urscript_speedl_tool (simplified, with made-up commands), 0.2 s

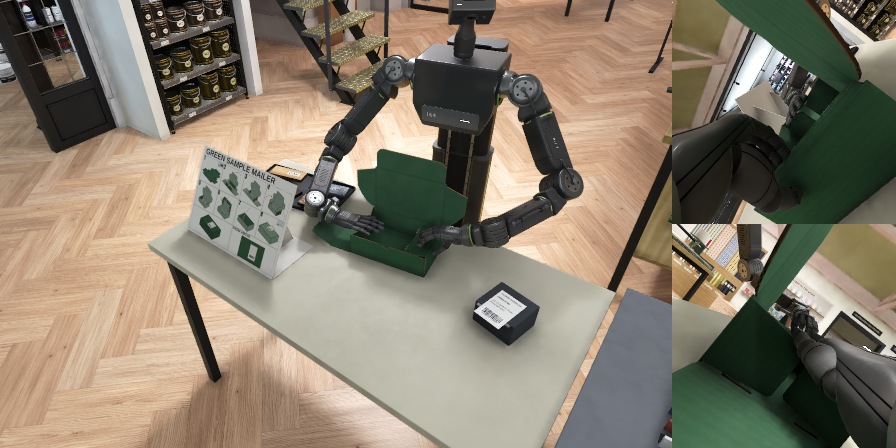R 53 1008 1205, 55 80 -24, 67 -59 -44, 23, tips 40 89 62, 22 121 81, 3 129 85, -15 122 82, -33 103 72. L 233 950 1070, -54 84 4, 75 50 -43, 31, tips 10 -18 104, 17 -63 105, 3 -61 104, -10 -66 102, -23 -67 92. Base. Camera 1023, -3 62 78, 100 5 0

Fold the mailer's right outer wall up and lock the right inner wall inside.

right: speedl(in_tool([0.000, -0.002, -0.001, 0.00, 0.00, 0.00]), a=5)
right: rq_move(175)
right: set_thumb([0.000, 0.000, 0.000])
right: set_index([0.000, 0.000, 0.000])
right: set_middle([0.000, 0.000, 0.000])
right: set_ring([0.000, 0.000, 0.000])
right: set_little([0.000, 0.000, 0.000])
left: speedl(in_tool([0.008, 0.013, 0.031, -0.58, -0.03, 0.14]), a=5)
left: rq_move(201)
left: set_thumb([0.000, 0.054, 0.015])
left: set_index([0.000, -0.037, 0.007])
left: set_middle([0.000, -0.014, 0.006])
left: set_ring([0.000, 0.010, 0.000])
left: set_little([0.002, 0.011, -0.001])
set_base([0.000, 0.000, 0.00])
